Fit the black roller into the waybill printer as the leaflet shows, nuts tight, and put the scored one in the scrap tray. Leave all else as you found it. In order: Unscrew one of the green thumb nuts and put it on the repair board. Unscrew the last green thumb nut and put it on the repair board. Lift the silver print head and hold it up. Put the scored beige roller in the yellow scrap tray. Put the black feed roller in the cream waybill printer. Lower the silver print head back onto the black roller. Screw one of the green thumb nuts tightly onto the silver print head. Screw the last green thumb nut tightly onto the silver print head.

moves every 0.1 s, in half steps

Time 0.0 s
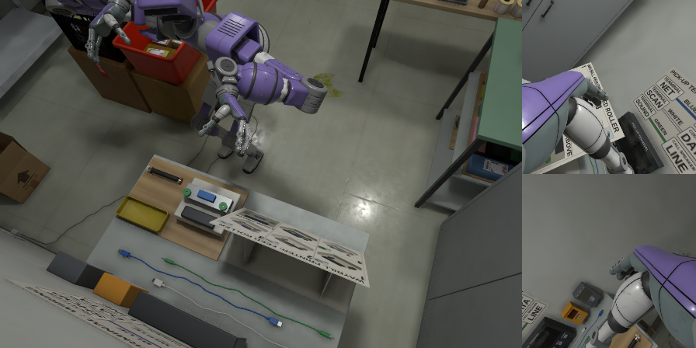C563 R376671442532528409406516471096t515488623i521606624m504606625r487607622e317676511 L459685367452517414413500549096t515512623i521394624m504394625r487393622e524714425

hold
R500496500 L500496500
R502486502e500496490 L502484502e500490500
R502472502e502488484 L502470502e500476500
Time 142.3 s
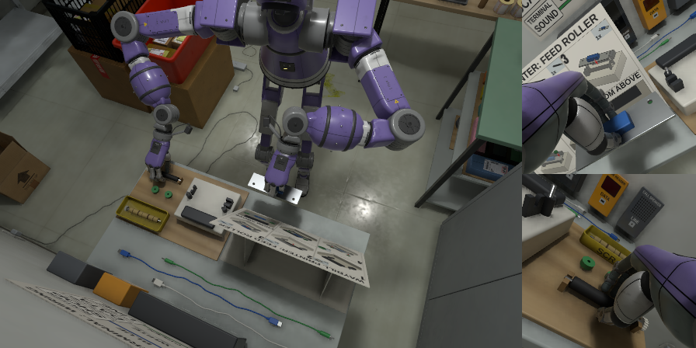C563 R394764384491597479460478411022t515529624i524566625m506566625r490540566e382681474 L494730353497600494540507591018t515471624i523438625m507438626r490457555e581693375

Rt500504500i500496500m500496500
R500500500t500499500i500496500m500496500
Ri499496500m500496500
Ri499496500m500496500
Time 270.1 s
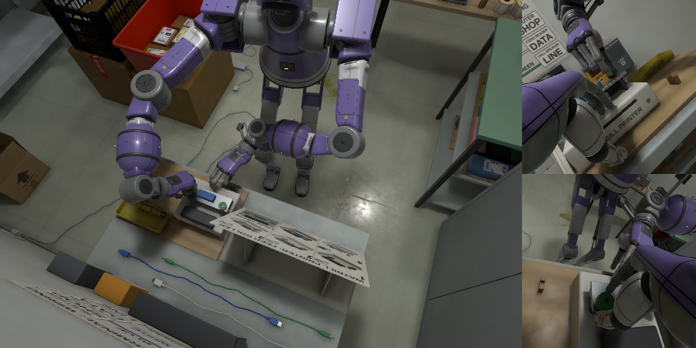C563 R422744358500600500578500562018t515524624i515570625m506543574r490540566e408683410 L448758372464585462559552561060t515490624i524415625m506415625r490460566e548711377

R498500500500504502500t500505500i500495500
R498500499500508502500t500505500i500495500
R500500500500516500500t500500499i500499500
R500500500500528500500t501506498i501493498m500500499r500500499
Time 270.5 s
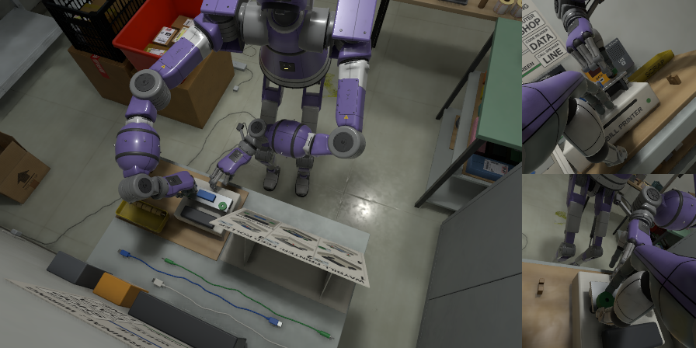C563 R422744358499600500582501557012t515528625i515567626m506543574r490540566e407683411 L448758372464585462559552561060t515490624i524415625m506415625r490460566e548711377

R498500500500560500500t501512496i502487496m500500497r500500497e459498545
R498500500500592500500t502517496i503483495
R498500500500608498500i502484495m500500497r500500497e430494597
R498500500500610498500m500500497r500500497
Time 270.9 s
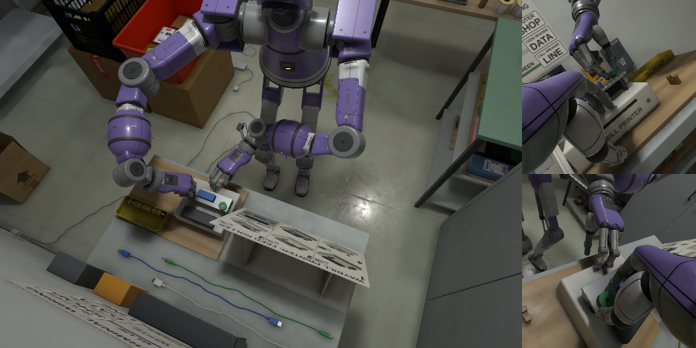C563 R422744358499600501600501500010t514530624i516565625m506543571r490540563e395682424 L448758372464585462559552561060t515490624i524415625m506415625r490460566e548710377

R498500500500610498500m500500497
R498500500498610500500m500500497r500500497e459478588
R498500500498596500500m500500497r500501497
R498500500498580499500
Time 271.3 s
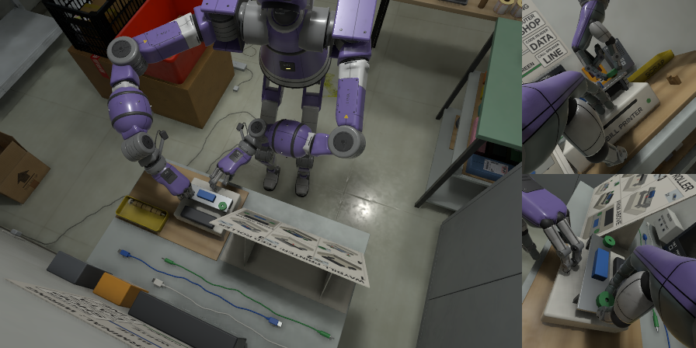C563 R421744358499600502572502430010t515530624i515565625m506544567r490541559e386678441 L448758372464585462559552561060t515490624i524415625m506415625r490460566e548710377

R500500500498574499500m500500497r500501497
R500500500498572499500
R500500500500568500500
R500500500500570500500t502515495m500501498r500501499
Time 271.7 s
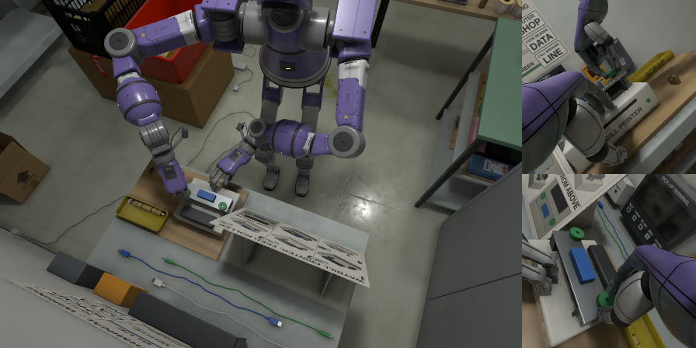C563 R421744358500600501526501403010t515530624i515565625m506544565r490542556e385676446 L448758372464585462559552561060t515490624i524415625m506415625r490460566e548710377

R500500500500578500500
R500500500498586500500
R500500498498596500500e516512453
R500500498500604500500
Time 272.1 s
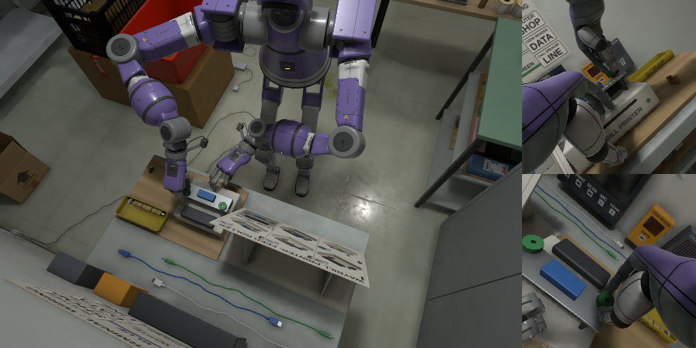C563 R422744358501600500464501407010t515530624i515565625m506545563r490543556e386679441 L448758372464585462559552561060t515490624i524415625m506415625r490460566e548710377

R500500498500610500500
R500500498500612502500e545516411
R500500500502590501500
R500500500502550501500
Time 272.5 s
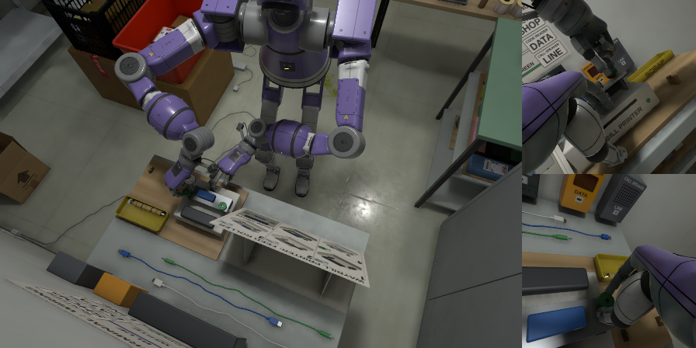C563 R422744358501600499410501457011t514529624i515564625m506545563r490543556e395682425 L448758372464585462559552561060t515490624i524415625m506415625r490460566e548711377

hold
hold
hold
R500500500500496500500t502509498i501492498
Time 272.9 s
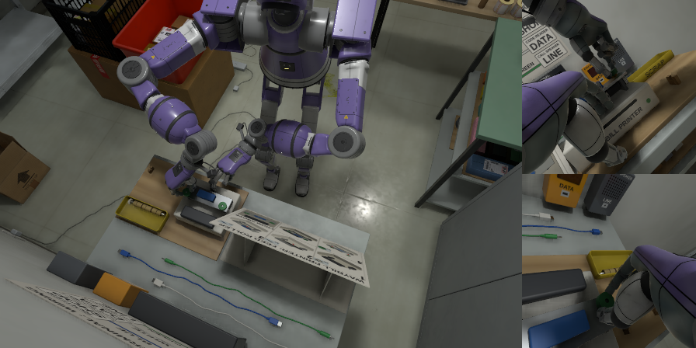C563 R422744358501600499407501463011t515529624i515564625m506545563r490543556e396683424 L448758372464585462559552561060t515490624i524415625m506415625r490460566e548711377

R500500500500492500500t500501500i500499500
R500500500500484500500t500499500i500501500
R500500500500472500500t500498500i500501500
R500500500500446500500t500498500i500502500e475486541
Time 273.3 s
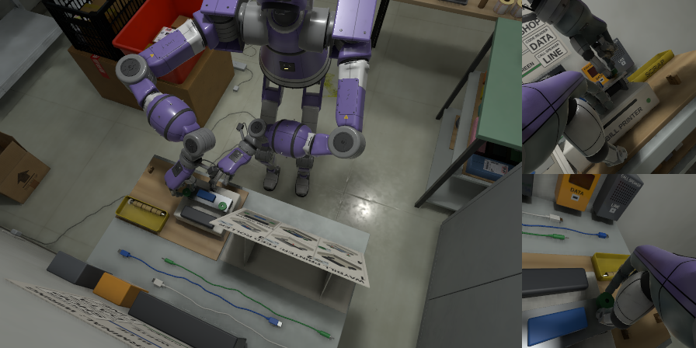C563 R422744358501600499412500452014t515527624i515566625m506545563r490543556e394682426 L448758372464585462559552561060t515490624i524415625m506415625r490460566e548711377

R500500500500420500500t499498500i500502500
R500500500500408500500t499498500i500502500
R499500502500412500500i500501500
R499500502498444499500t500498500i500501500m500499505r500499504
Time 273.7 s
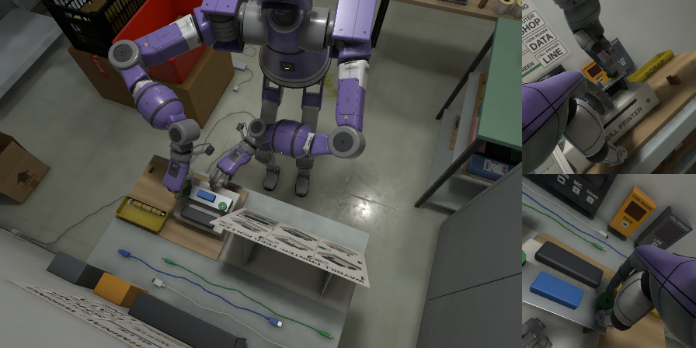C563 R421744358500600501456501410017t514525624i515569625m506545563r490543556e387680439 L448758372464585462559552561060t515490624i524415625m506415625r490460566e548711377

R500500500t501499500i500501500m500498507r500498506
Rm500499508r500497507
R500500500500500500500i500501500m500500506r500499506
Rt500503500i500498500m500501505r500500505
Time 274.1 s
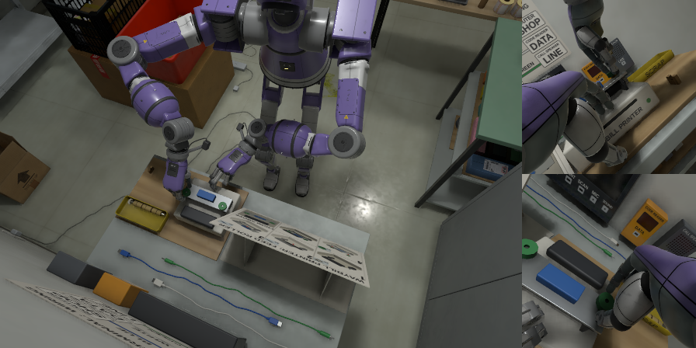C563 R422744358501600500465500406018t515524624i515570625m507543571r490540563e386680442 L448758372464585462559552561060t515490624i524415625m506415625r490460566e548711377

R500500500t500505500i500495500
R500500500502502500500
Rt500504500i500495500
R500500500500502500500t500502499i500497499e501492496
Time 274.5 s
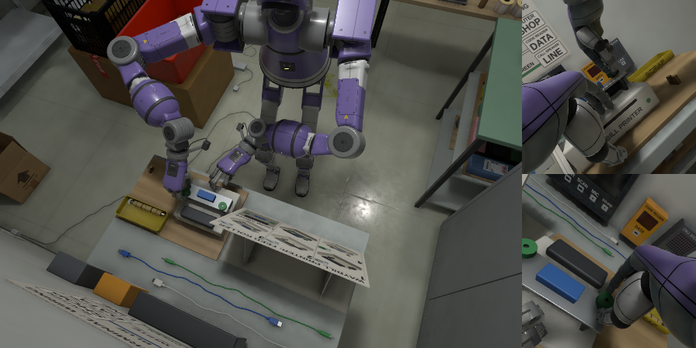C563 R421744358501600500465501406013t515527624i515567626m507544574r490540566e386679441 L448758372464585462559552561060t515490624i524415625m506415625r490460566e548711377

R500500500500504500500t501509498i501491498m500500498r500500498
R500500500500506500500t501515496i502485496m500500497r500500497
R500500500500512500500t502517495i503484495
R502500500500518500500t502517495i503483495m500500497r500500497
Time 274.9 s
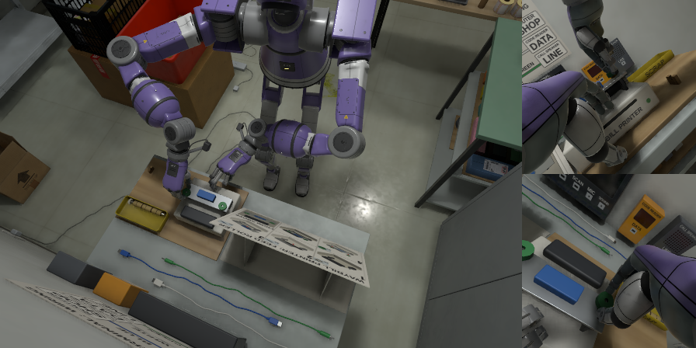C563 R421744358501600500460501408011t514529624i515565625m507544572r490540564e387679440 L448758372464585462559552561060t515490624i524415625m506415625r490460566e548711377

R502500500500526500500t502515496i502486496m500500497r500500497
R502500500500536500500t502513497i501487497m500500497
R502500500500554502500t503515496i501486496m500500497r500500497
R500500500500570502500t504515496m500500497
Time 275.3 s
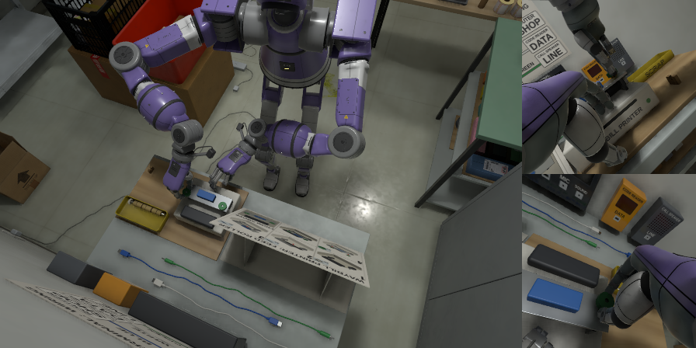C563 R422744358501600500436500423011t513529624i516565626m507544568r490540561e389680434 L448758372464585462559552561060t515490624i524415625m506415625r490460566e548711377

R500502500500578500500t504517495i502484494m500500497r500501497e534508436
R500500500500574500500t505517495m500500497r500501497
R500500500502548501500i502484495m500500497
Rm500501498r500501498
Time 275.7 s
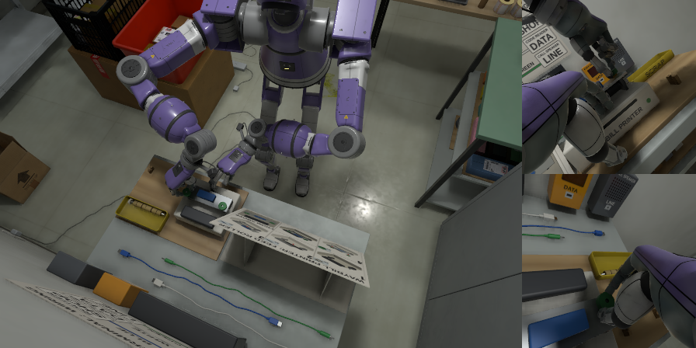C563 R422744358501600500407501462010t513529624i515564625m507544564r490541557e396682424 L448758372464585462559552561060t515490624i524415625m506415625r490460566e548710377

hold
hold
Rt503509498i501492498 Lt500505500i500495500m500495500
Rt499500500i501500500m500499500r500499501
Rt500499500i500501500
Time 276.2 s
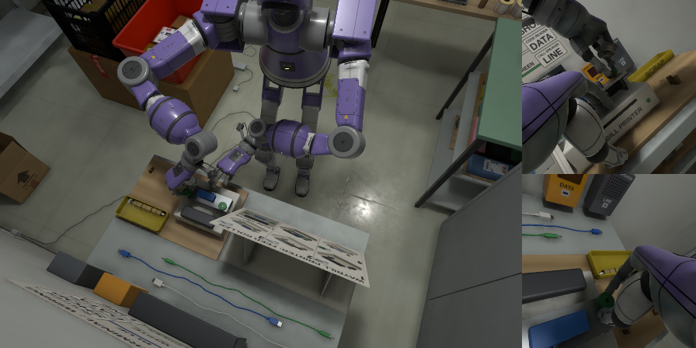C563 R422744358500600500407500463012t512528624i516565625m507545563r490542556e396682423 L448758372464585462559552561066t515494624i524412625m506412625r490460566e548710377

Rt501498500i500502500
R500494500500492500500t501498500
R500484500500484500500t501498500i500502500 L500496500
R500474500498476500500t501492500i500508500m500500504r500500503 L500482500
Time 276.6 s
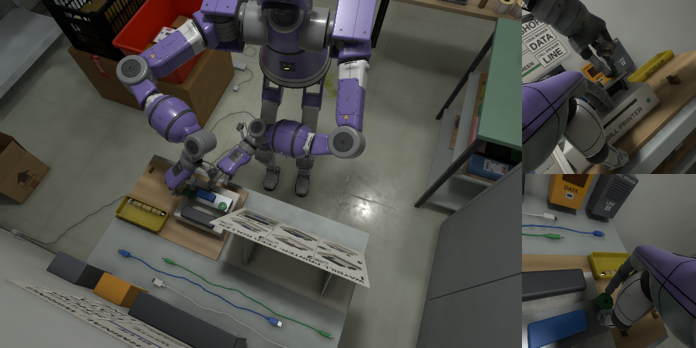C563 R422743358500600500409500458015t513526624i515567625m507544563r490541557e395682425 L448758372464585462559552561069t515495624i524411625m506410625r490460566e548710377

R500468500497470503500t502492500i500509500m500500506r500499506 L502466500
R502462501494470510500m499501507 L509456496
R503460503487474515500t501497500m499500506r500499506 L523452493e521470483
R498460511484476520500m500500505 L549452482e547462481
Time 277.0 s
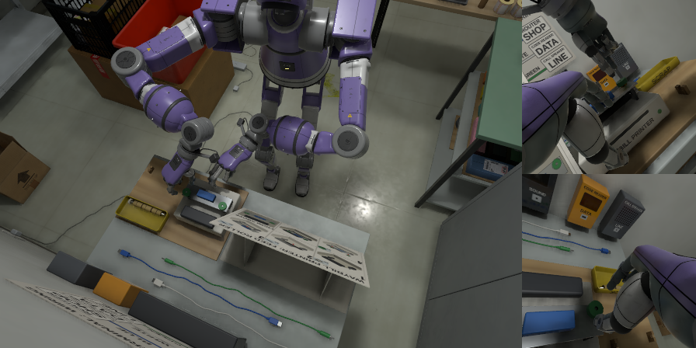C563 R422735358494600494421492440027t515518624i515576625m506544571r490540563e392678429 L450749371464585462559552561069t515495624i524411625m506410625r490460566e551706375

R492464520482478521500 L572458473e574460484
R483470533482478519500m500500502 L581460468e588460491
R474478545481476517500 L583460468500498500500e594458496
R469482553481474515500 L581460470e594456505
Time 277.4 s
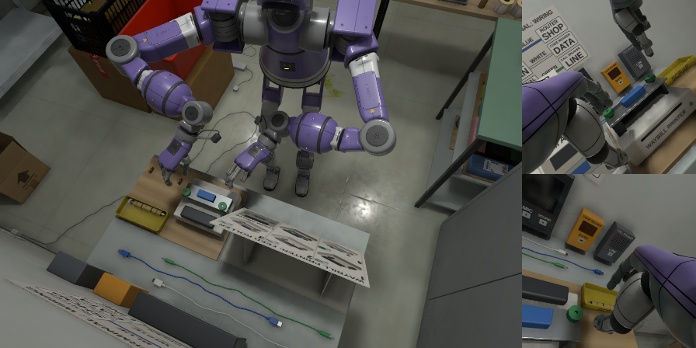C563 R418728364482596478435472430028t515518624i515576625m506544574r490540565e386677442 L467740365464585462559553562069t515495624i524411625m506410625r490460566e569697373

R466482555481474515500 L583460468e597452512
R467482553481476515500 L581460468e595452519
R471482550483478514500 L575464470e590458526
R477486540486482511500 L558472478e570468527
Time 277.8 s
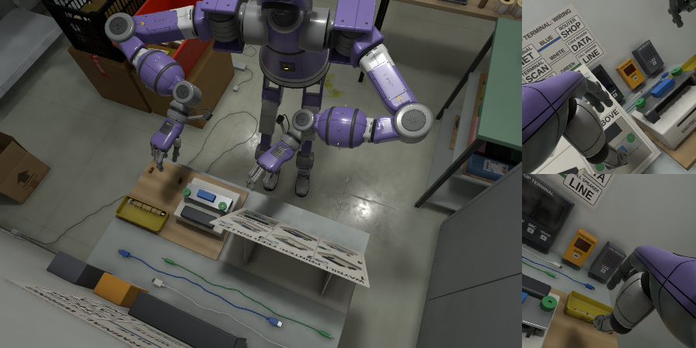C563 R410724375477590462452455424028t515518624i515576625m506544574r490540565e382676466 L485732359464585462558553562069t515495624i524411625m506410625r490460566e589687377

R482492527490486509500 L539480484e546476520
R489498513 L520490491500500500500e525486510
Rr500500501 L507498496
hold
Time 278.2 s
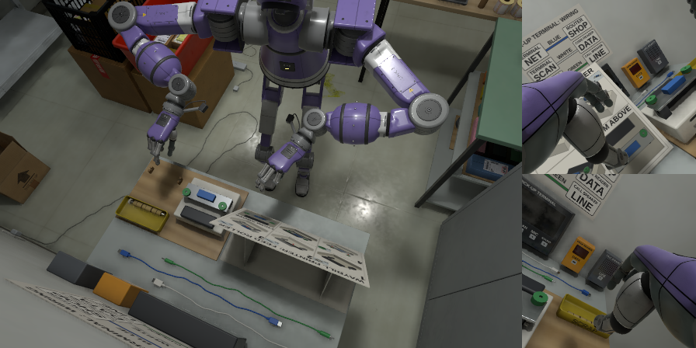C563 R408722378477587456459450424028t515518624i515576625m506544574r490540566e382676475 L490729357464585462558553562069t515495624i524411625m506410625r490460566e595684380

hold
hold
hold
hold
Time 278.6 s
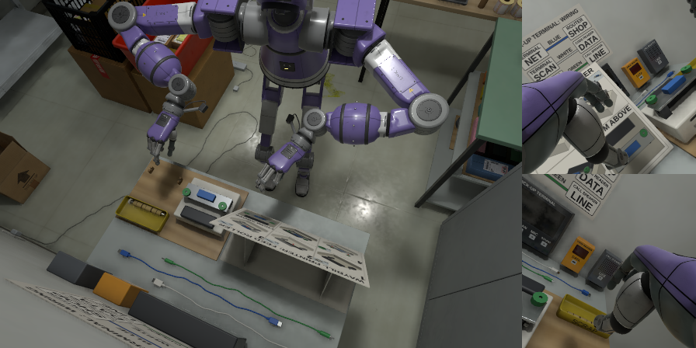C563 R408722378477587456459450424028t515518624i515576625m506544574r490540566e382676475 L490729357464585461558553562069t515495624i524411625m506410625r490460566e595684380

hold
hold
hold
hold
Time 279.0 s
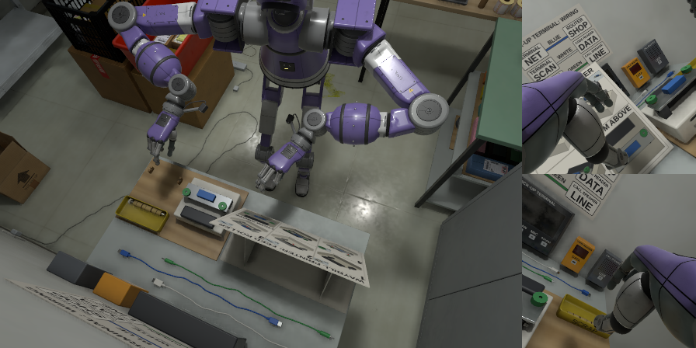C563 R408722378477587456459450424028t515518624i515576625m506544574r490540566e382676475 L490729357464585461558553562069t515495624i524411625m506410625r490460566e595684380

done
